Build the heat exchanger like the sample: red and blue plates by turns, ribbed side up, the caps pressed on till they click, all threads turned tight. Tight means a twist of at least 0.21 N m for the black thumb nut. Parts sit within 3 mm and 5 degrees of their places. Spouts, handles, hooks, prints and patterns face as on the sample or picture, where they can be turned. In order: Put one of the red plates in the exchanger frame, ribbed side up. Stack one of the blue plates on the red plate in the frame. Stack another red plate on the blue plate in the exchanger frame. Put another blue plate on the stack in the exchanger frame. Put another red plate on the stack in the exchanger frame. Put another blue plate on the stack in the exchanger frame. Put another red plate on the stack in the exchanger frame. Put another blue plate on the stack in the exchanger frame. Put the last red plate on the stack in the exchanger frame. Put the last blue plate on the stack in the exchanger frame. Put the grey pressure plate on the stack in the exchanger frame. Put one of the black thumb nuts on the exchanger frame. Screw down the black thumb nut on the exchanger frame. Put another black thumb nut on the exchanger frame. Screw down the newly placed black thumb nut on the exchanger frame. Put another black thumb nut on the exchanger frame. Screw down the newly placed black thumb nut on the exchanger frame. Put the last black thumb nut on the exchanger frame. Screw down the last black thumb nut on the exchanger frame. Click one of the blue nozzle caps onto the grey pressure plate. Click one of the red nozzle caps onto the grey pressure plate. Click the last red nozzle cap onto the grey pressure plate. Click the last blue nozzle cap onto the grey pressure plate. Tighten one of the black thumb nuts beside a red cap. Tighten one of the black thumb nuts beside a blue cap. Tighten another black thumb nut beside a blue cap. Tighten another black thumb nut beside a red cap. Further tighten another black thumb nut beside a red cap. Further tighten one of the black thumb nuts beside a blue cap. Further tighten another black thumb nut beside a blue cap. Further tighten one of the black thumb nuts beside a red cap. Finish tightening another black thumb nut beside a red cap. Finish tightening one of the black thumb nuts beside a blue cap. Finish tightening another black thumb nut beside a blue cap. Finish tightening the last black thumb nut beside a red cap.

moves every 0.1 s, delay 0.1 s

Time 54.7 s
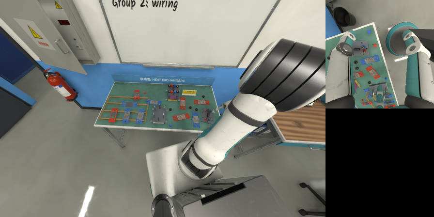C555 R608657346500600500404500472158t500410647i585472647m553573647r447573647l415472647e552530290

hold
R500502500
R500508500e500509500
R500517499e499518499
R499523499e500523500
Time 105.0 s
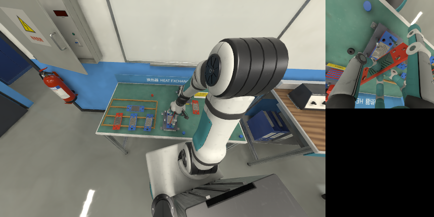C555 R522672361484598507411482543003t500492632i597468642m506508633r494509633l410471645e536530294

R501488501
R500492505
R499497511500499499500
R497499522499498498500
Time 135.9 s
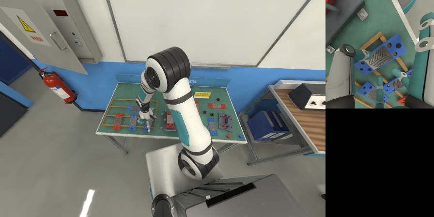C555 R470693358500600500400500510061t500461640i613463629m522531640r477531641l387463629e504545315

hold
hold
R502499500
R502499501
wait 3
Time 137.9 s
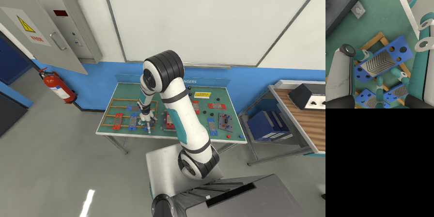C555 R470701359500600500400500509061t500461640i613463629m522531640r477531641l387463629e501549319

hold
Rt500501500
Rt500504498m499498499r501498499
Rt500510496i496501503m496494498r504494498l502501502
Rt500515494i494502505m493490496r507490496l505502505
Rt500516493i494502505m493488495r508488495l506502505
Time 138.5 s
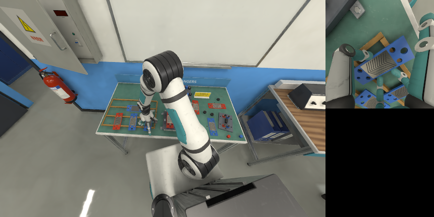C555 R470701358500600500400500509060t500462639i611464630m521531640r478531640l388463630e501550320

Ri494502505r507488495l506502505
Rt500512495i494502505m496490496r504490496l506502505
Rt500509496i494502504m496492497r503492497l506502505
Rt500510495i494502504m496491496l506502505
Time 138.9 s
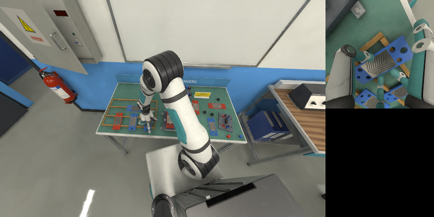C555 R470701359500600500400500509053t500466638i604466636m519529639r481529639l395466636e501550319

R502500500t500511495i494502504r504491496
Rt500512495i494502504m496490496r504490496l502501501
R501499499i494502504
R501498499t500512494i494502504m496490495r504490495
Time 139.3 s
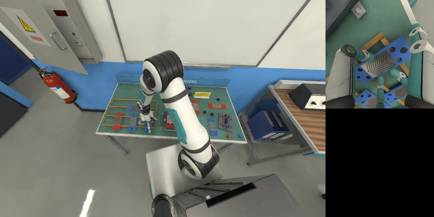C555 R470701359500600500400500509054t500466638i597469641m519529639r481529639l400468640e501549319

R501497499t500513493i494502503l504501502
R501493499i495502503l506502503
R501489500
R501486500t500514492l506502503
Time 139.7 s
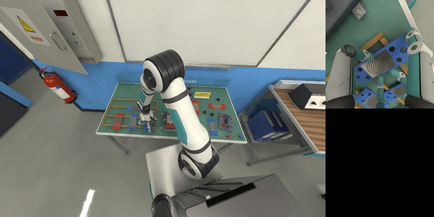C555 R470699358500600500400500509053t500465639i591471645m519529639r482529639l404469642e502549318

R501485500l506502503
R501490499
hold
R501499499
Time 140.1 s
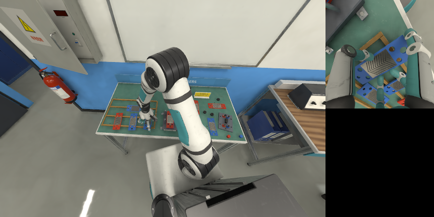C555 R470695358500600500400500509053t500465639i590471645m519529639r482529639l410471645e504546316

hold
R501498500
R503492500500503500500
R505484500500507500500
R510470500500517500500
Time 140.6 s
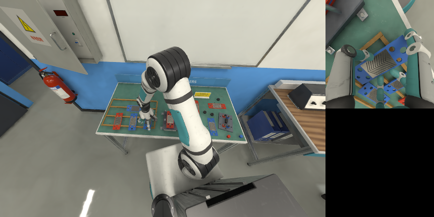C555 R471693358500600500401500513053t500465639i590471645m519529639r482529639l411471645e505545315

R515460501500527500500t500514491m497491496r502491496
R519463501500533500500
R521474501500536500500
R521487502499538500500
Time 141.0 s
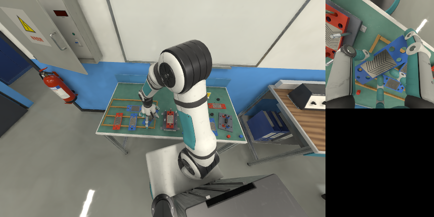C555 R477678359500600500414500551053t500465638i590471645m519529638r481529638l411471645e513538307

R521496502499539499500
R522500501499538499500
R522500501500538500500
R522499502500538500500m498491497r502491497
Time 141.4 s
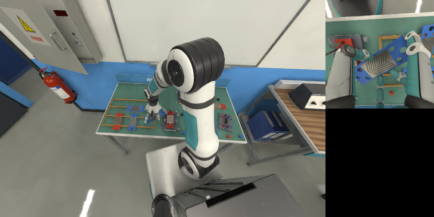C555 R486677360500600499456501590053t500465638i590471645m519529638r481529638l411471645e518535305

R522499501500538499500
R521499501500538499500
R521499502500538500500
R522499501500539500500
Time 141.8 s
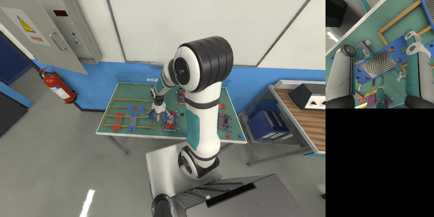C555 R494677361500600499513501599053t500465638i590471645m519529639r481529638l411471645e522534304

R522499501500539500500
R521499502500538500500
R521499502500538500500t500515491m499490496
R522499501500538500500
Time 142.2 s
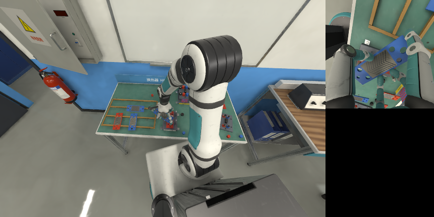C555 R503677362499600499565502576053t500465638i590471645m519529639r481529638l411471645e525534304

R522499501500538501500
R521499501500538501500
R521499501500537500500
R518499501500532500500
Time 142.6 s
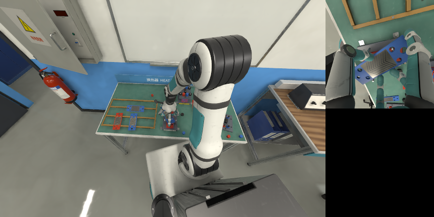C555 R512677363497600499596503528053t500465638i590471645m519529638r481529638l411471645e529533303

R514499501500525500500
R509500500500516500500m499490497r501490497
R505501500500508500500
hold
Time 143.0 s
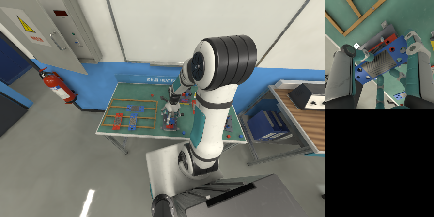C555 R517677363497600500600503495053t500465638i590471645m519529638r481529639l411471645e531533303

hold
R501499499
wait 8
R501503499t500515490m500490497r500490497
R501507499500501499500
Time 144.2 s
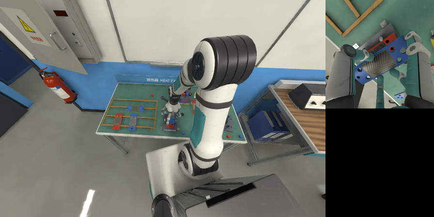C555 R517677363497600500600503494053t500465638i590471645m519529639r481529639l411471645e531533304

R501508499
R500507499
R500506499
R501506499
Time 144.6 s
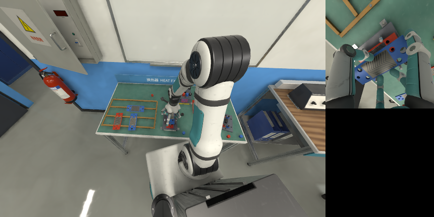C555 R517681363498600500600502493053t500465638i590471645m519529639r481529639l411471645e530534306

R501506499
R501507499
R501510499
R501514499
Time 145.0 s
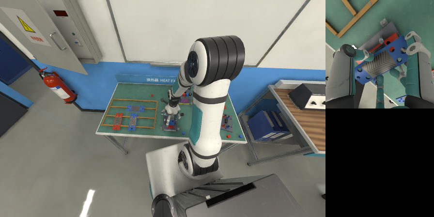C555 R517684363498600500600502493053t500465637i590471645m519529639r481529639l411471645e530535309

R501516499
R501515500
R501515499
R500515499
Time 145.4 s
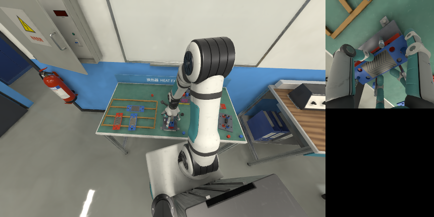C555 R517690363498600500600502494053t500465637i590471645m519529639r481529639l411471645e529538315

R500510499
R501505499
hold
Rt500512493m499493498r501494498
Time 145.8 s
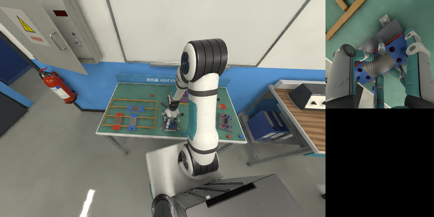C555 R517695363498600500600502494053t500465637i590471645m519529639r481529639l411471645e528541319

Rt500504498m500497499r500497499
R500500499t500500501m500500501r500500501
Rt500499501m501501501r499500501
Rm501501502r499501502
Rt500499502m501501502r498501502
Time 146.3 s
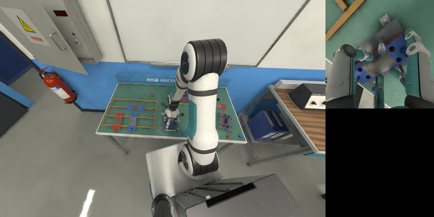C555 R517695363498600500600502493055t500464638i590471645m519530639r482530639l411471645e528541319

Rt500497504m502502505r497502505
Rt500496505m503503505r497503505
Rt500495505m503502505r497502505
Rt500494504r498501503
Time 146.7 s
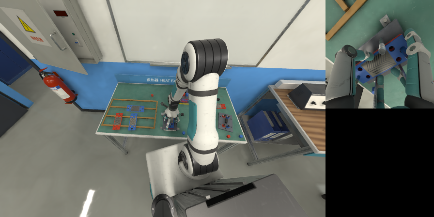C555 R517695363498600500600502494060t500465640i590471645m522533645r479534645l411471645e528541319

Rt500493504
Rt500492503
Rt500491504r499498500
Rm500499499
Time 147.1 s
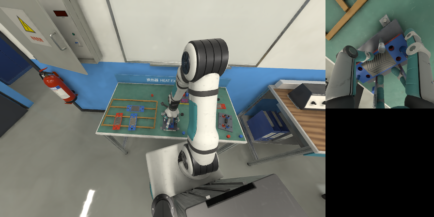C555 R517694363497600500600503493062t500464642i590471645m522534647r478535647l411471645e528541319

Rt500491503m500498499r500498499
Rt500499500r500497499
Rt500503499m501499499r500497499
R501499500t500503498i523492484m503501498r496500498l476492484
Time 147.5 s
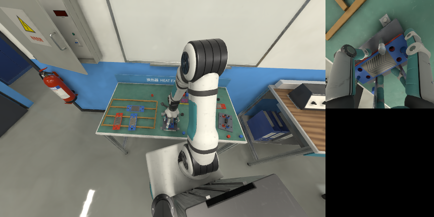C555 R517695363498600500600502494066t500456645i590471645m522533646r478534646l411471645e528541319

R500493500t500505496m501498495r499498495
R500484499t500501500m503501500r497501500
R501468499t500505498i505498495m499497499r500497499l495498496
R501456499t500511495i498501502m496492497r504492497l502501502
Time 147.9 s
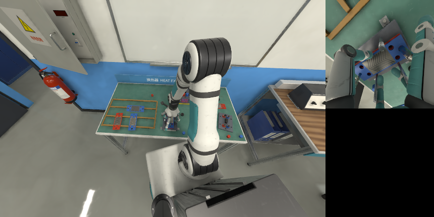C555 R517691363498600500600502493065t500460643i611464631m523533643r477534644l388464630e528539316

R501461499t500516492i494502505m492488494r507487494l506502505
R502474500i494502505m494490495l507502506
R508487503500503500500t500504497i494502505m497496497r503496497l506502505
R519495506500507500500t500487504i506498494m506508501r495508501l494498495
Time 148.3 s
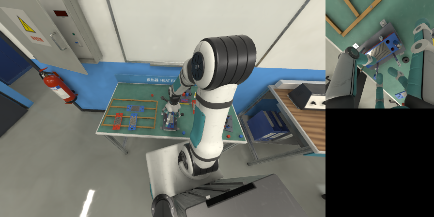C555 R518676363498600500600502493038t500475635i606466635m516523638r483523639l394465635e531533304

R536499512500514500500t500486505r494509502l494498495
R552500518500521500500l493498493
R561500521500524500500t500494502
R564499521499525499500t500499501m501501501
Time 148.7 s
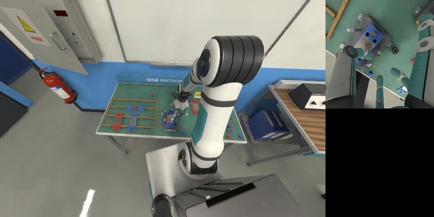C555 R535676370498600501595502469059t500462640i612464630m522531640r478531640l389464631e536533305

R565499521499526499500t500501500i501500500
R566500522500526499500t500501500
R566500523500526499500t500500499
R565499522500526498500
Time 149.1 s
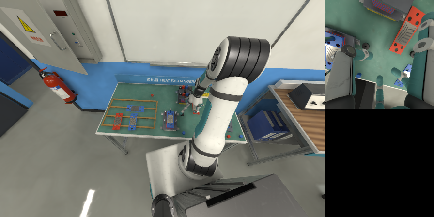C555 R563676379498600500576502436061t500462641i614463628m523531640r478531640l387464629e546537312

R564499522500526498500l500500501
R564500522500526499500
R565500522500526499500
R565499522500526499500
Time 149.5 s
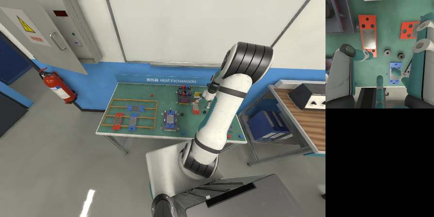C555 R590676389499600500546501411061t500462640i613464629m523531640r478531640l387463629e558544320

R564500522500526499500
R561503521500525499500
R554514518500522499500
R544527514500518499500
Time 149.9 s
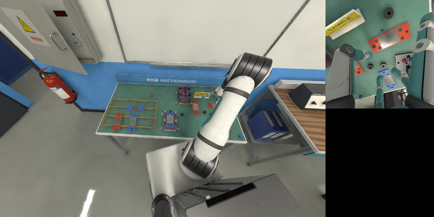C555 R618678399499600500509500400061t500462640i613464629m523531640r478531640l387464629e571555328

R527537509500511499500
R513539505501505499500
R503530501
R500517499
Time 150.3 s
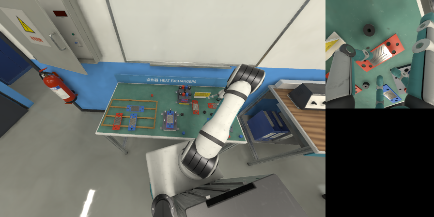C555 R628693402499600499494499400061t500462640i613464629m523531640r478531640l387464630e580570335

R499507499
hold
hold
hold
hold
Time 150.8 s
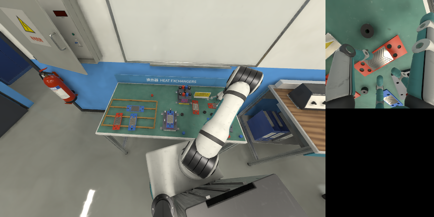C555 R628697402500600500495500400061t500462640i613464629m523531640r478531640l387464630e581572336

R499499499
R498499499
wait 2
R499498498
hold
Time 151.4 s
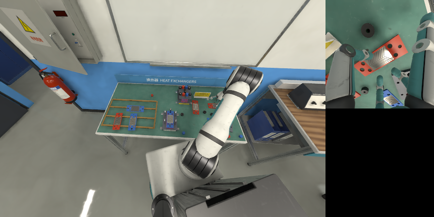C555 R628697402500600500495500400061t500462640i613464629m523531640r478531640l387464630e581572336

hold
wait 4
R499506499500501500500
R499513499
R499514499500501499500
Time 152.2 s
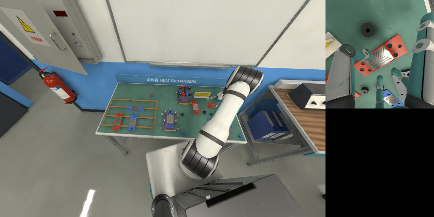C555 R628698402500600500494500400061t500462640i613464629m523531640r478531640l387464630e581573336

R499511498
R499508498
R500506499
R500504499
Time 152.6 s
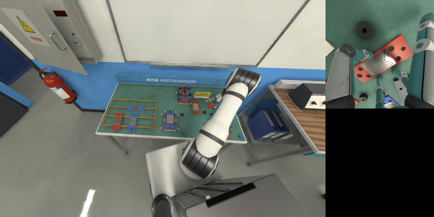C555 R628703402500600500493500400061t500462640i613464629m523531640r478531640l387464630e582576337

R499502499
R499502498
Rt500500501
Rt500501500m499498498r501498498
Rm497496494r503496494
R499502498r500499499
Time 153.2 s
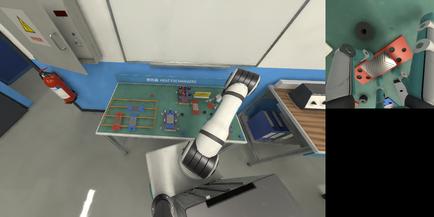C555 R628704403501600500493500400060t500462640i613464629m522531639r478531639l387464630e582576338

Rt500504499m500499501r500499501
Rt500506498i498500502m500498503r500498502l502500501
Rt500507497i497501503m500497501r502496499l503501502
Ri496501503m499496499l503501503
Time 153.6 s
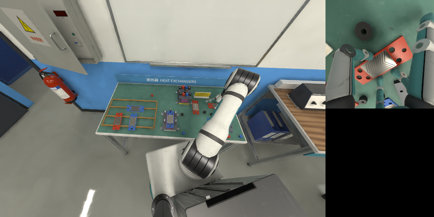C555 R628704402501600501493501400058t500463639i612464630m521530639r479530639l389464631e582576338

Ri497501503
R499500498m498496498l499500499
Rt500504499i496501503m497495498r503495498
R499499499t500505498i498501502l501500501
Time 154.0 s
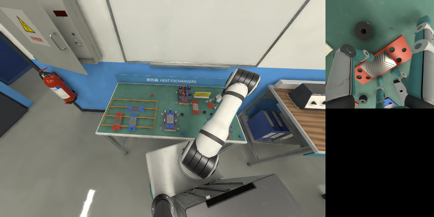C555 R628704402501600500493500400056t500465637i609465633m521530638r479530638l392465634e582576338

R499498499i498501502r503494497l503501503
R499496499t500507497i497501502m497494497l504501503
R499493498t500508496i498501502r502494497l502501502
R499489498t500509495m498494497r502494497l502501501
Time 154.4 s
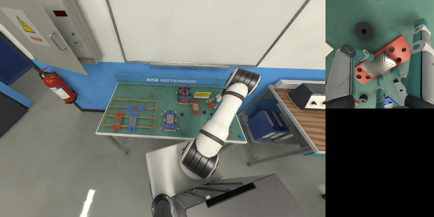C555 R628703402500600500493500400055t500465638i605466636m520529638r480529638l395466636e582576338

R499486499t500510495i497501502m497493497r503493497l503501502
R500484499i498500501m497492497
R500489499t500511494i498500501m497492496r503492496l505501503
Rt500512493i496501503m497491496r503491496l505502503
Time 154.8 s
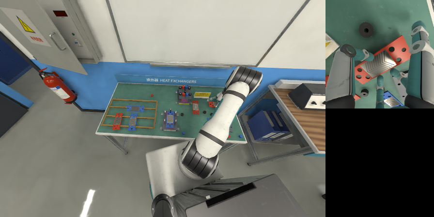C555 R628698402501600500493500400055t500465638i603467638m520529638r480529638l398467638e581573336

Rt500513493i494502504r504491496l505502503
Rm496490496r504490496l506502503
R499497499500499500500t500514492i497501502m496489495l506502503
R497492498500497500500t500515492i497501502l506502503
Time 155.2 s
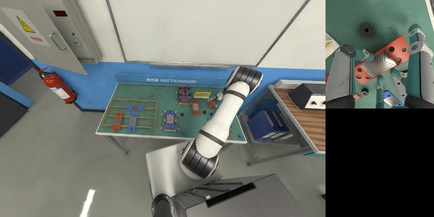C555 R628698402500600500493500400055t500465638i597468641m520529638r480529638l404469642e581573336

R493483497500493500500
R484468494500482500500r504489496l503501502
R475456491500472500500
R470455489500465500500
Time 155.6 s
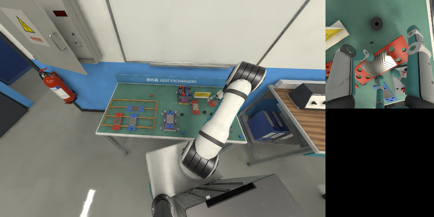C555 R623688400500600500513500401055t500465638i595469643m520529638r480529638l409471644e578567333

R468464488500462501500
R467479488500461501500
R466492488500460500500t500515491m497489495r503489495l501500500
R466499488500460500500
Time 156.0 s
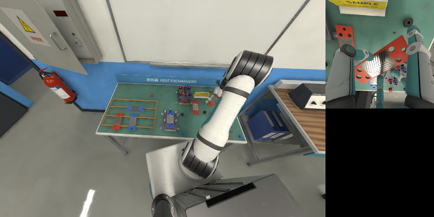C555 R609676396500600501565500424054t500465638i595469643m520529638r480529638l410471645e569553326

R467499487499461501500
R467499487500461501500
R467499487500460500500
R467499488500460500500m498488495r502489495
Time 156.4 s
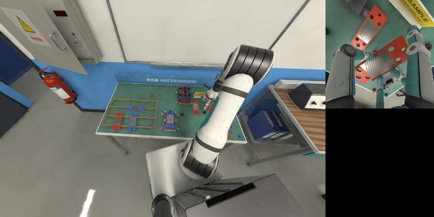C555 R595676391500600501596500473054t500465638i595469643m520529638r480529638l411471645e562547322

R467499488500461500500
R467499488500461501500
R467498488500461501500
R467499488500461500500
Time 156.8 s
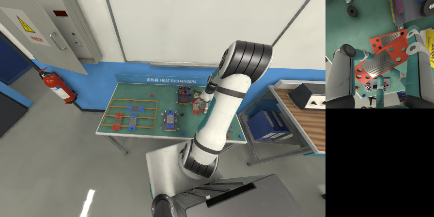C555 R581676386500600500595500532054t500464638i595469643m520529638r480529638l411471645e555542319

R467499487500460500500
R467499487500460500500
R467499487500461500500m499488496r501489496
R467499488500461501500
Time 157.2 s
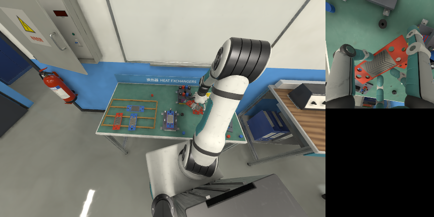C555 R566676381500600501560499580054t500464638i595469643m520529638r480529638l411471645e549538314

R468499488499460501500
R468499488499460500500
R467499488500461500500
R467499488500461501500
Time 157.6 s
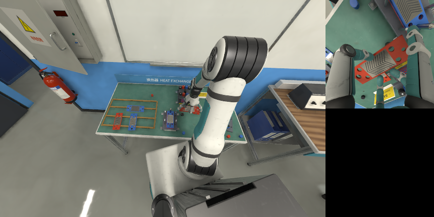C555 R552676376500600500504500600054t500464638i595469643m520529638r480529638l411471645e543536311

R468499487500461501500m500488496r500488496
R468499488500461500500
R467499488500460500500
R467499488500460501500
